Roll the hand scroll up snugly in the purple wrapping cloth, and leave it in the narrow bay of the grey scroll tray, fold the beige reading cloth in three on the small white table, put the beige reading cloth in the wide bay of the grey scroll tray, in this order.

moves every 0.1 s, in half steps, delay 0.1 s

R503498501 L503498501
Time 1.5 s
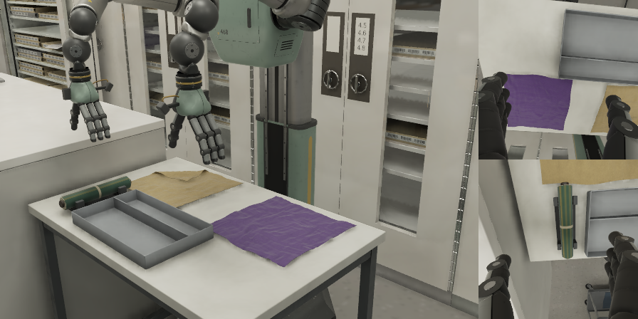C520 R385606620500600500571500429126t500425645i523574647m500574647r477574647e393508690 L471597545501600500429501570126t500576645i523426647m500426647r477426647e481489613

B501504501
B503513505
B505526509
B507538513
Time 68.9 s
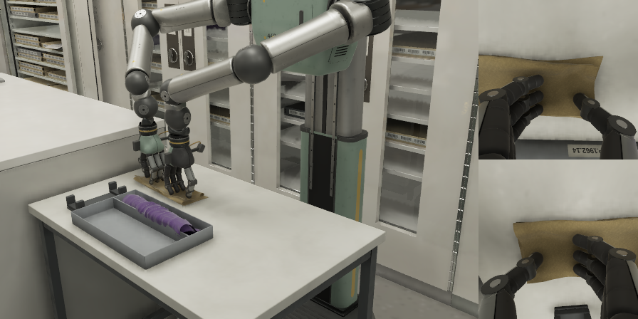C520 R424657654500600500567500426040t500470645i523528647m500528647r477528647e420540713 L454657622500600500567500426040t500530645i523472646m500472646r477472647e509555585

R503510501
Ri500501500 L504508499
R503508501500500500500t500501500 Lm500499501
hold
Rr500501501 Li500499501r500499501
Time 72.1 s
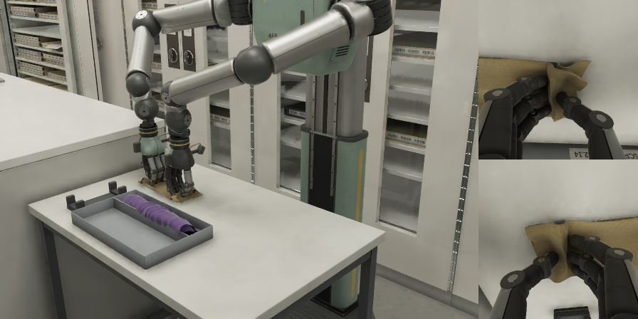C520 R424658653500600499567499425009t500492645i523524647m500519647r477524647e421541713 L453658623500600501567501426009t500505645i523476647m500478647r477484647e509556586

Ri500495499 Lt500493496i500507498m500506498r500507498
R498506507m500495499 L505506496m500506499
R498496507i500496499 L507498495
R498484507 L507486495
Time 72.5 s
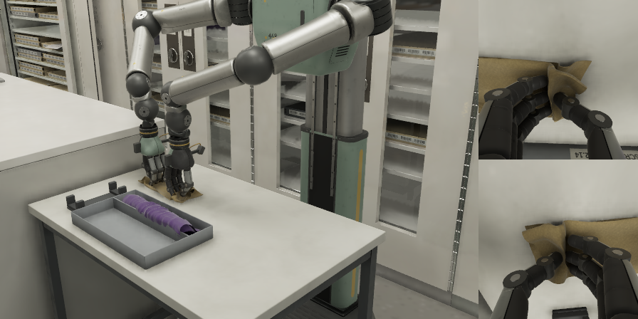C520 R425658653501600499567499426002t500497643i523521646m500516646r477522646e421541713 L453658623499600501567501426003t500502643i523479646m500481646r477485647e509556586

R501468502t500503498m500494498r500496499 L503468497i500502500
R503454501i500498499m500494498 L504454499m500504499
R504452500t500503499i500498500 L506452500
R504458500 L506458500t500497499
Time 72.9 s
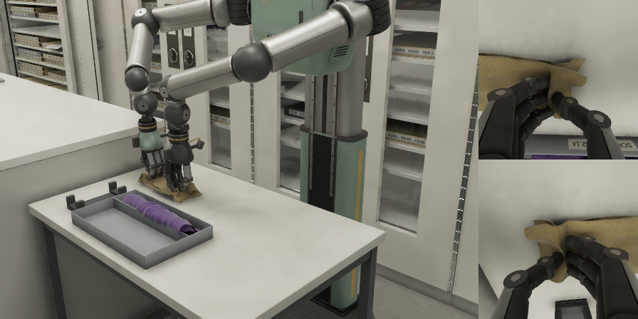C520 R424652654500600500567500425000t500498642i523518645m500516647r477517646e421539715 L453653623500600500567500426001t500500642i523482645m500481647r477489646e509553583

R502476499 L502476499
L502492499i500501500
Rt500503499m500493499r500499500 Lm500505499
R503498501 Lr500502500
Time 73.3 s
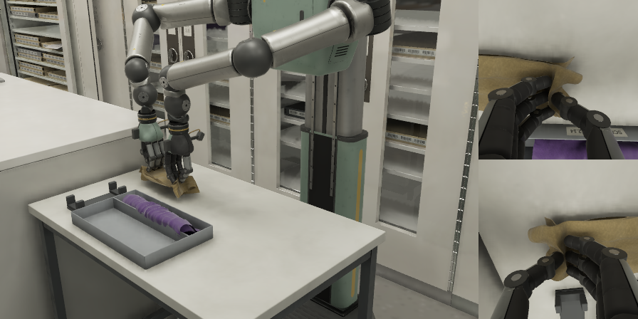C520 R424647654500600500567500425000t500498643i523517646m500516647r477517645e421536716 L454647622500600500567500426001t500500642i523482645m500481647r477490646e509550582

Rm500493498 Lt500497499
Rt500504498i500499500r500498500 Li500501500
Rm500493498 Lt500496498r500502499
Lm500506498
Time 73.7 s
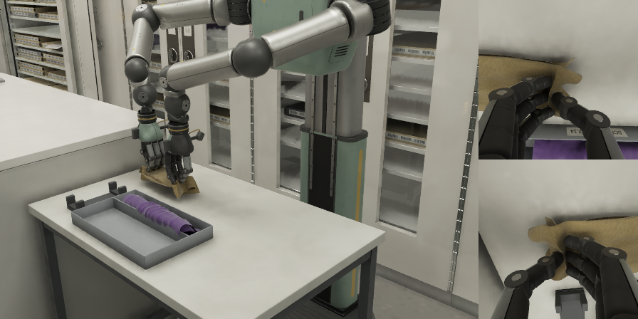C520 R424646654500600500567500425000t500498643i523516646m500516647r477516645e421536716 L454647623500600500567500426001t500500643i523483646m500481647r477491646e509550582

Ri500499500 Li500502500r500502499
Rt500505498 L504498500
hold
Rm500492497
Ri500499500
R502496499 L502496499
R499478496 L499480496
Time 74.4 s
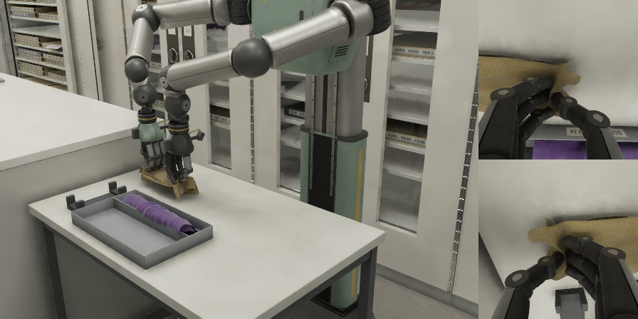C520 R424647654500600500567500425000t500499643i523515646m500516648r477515646e421536716 L454647623500600500567500426001t500500643i523484646m500481647r477491645e509550582

R492458490 L494460490e492470497
R487442479e496472491 L489442478501500502500e490446487
R484436465499500498500e493470481 L487436467501500504500e499444475
R482448443496498495500e492480464 L485448441504500505500e510460460
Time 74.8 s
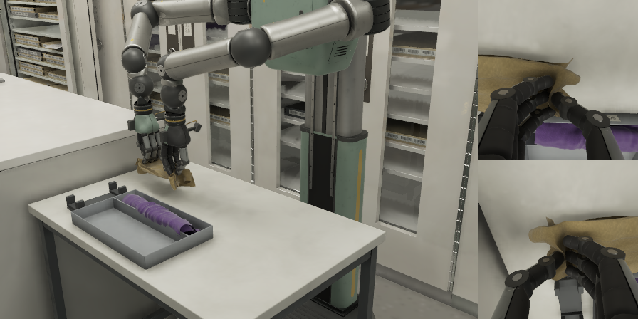C520 R422637650500600499567499425000t500499643i523515646m500516648r477515646e420533716 L451638619499600500567500426001t500500643i523484646m500481647r477491645e508543579

R482466421493498494500e490492448 L485466418509498505500
R481482404493498492500e492498430 L485484403510498509500
R484494399490498491500r500499500e492504426 L490496399510498509500
R486500400490498491500 L490498399510498509500
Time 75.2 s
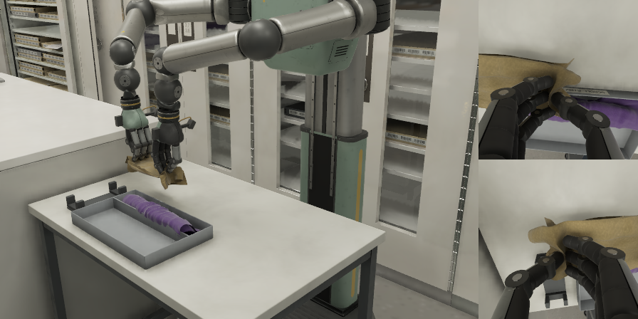C520 R417630632506600494567492427000t500499643i523515646m500516648r477515646e418530706 L447631601494600506568508427001t500499643i523484646m500481647r477491645e513537567

R485500403490498491500 L491500400511498511500
R484494399488498492500 L488494399509498512500
R485500403488498492500 L493500400508498510500e529498469
R484500401490498491500 L490500399510498509500e520496479
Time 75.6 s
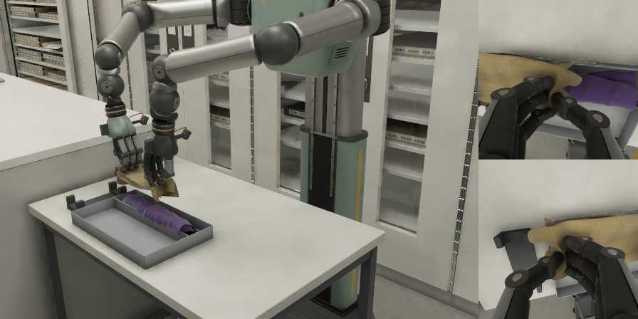C520 R414631610514598487568481429000t500499643i523515646m500516648r477515646e418532689 L444632579487598513568519429001t500499643i523484646m500481647r477491645e522538555

R484498399490500491500 L490500399511498511500
R486500400488500492500 L490502399509498512500
R486502404489498494500 L490504403508498510500
R488522421491498495500 L494524421507498508500
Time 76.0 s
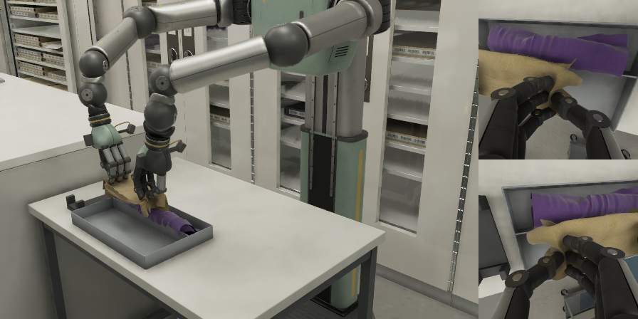C520 R410631588521596480567471431000t500499643i523515646m500516648r477515646e423534669 L441632557480596521567529432001t500499643i523484646m500481647r477492645e526538550

R492544441493500494500 L496544441507498506500
R494560468 L500558468
R498564490 L501562491499500503500
R501564502 L503564503
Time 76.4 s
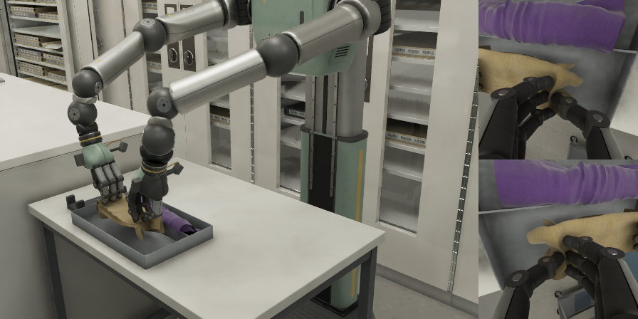C520 R408642576525594477566466433000t500499643i523515646m500516648r477515646e433542650 L439643545476594525566534433001t500499643i523484646m500481647r477492645e522544557

R504558505 L506558504
R504546505 L506544504
R504534505 L505530502
R506528504 L507526502
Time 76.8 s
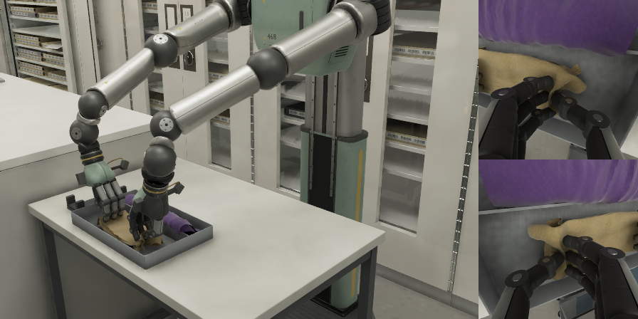C520 R407654576525594476566466433000t500499643i523515646m500516648r477515646e442553642 L439655545476594524566534433001t500499642i523484646m500481647r477492645e517555569

R506522504 L508522503
L509514505
R506506504
R506506504500500500500
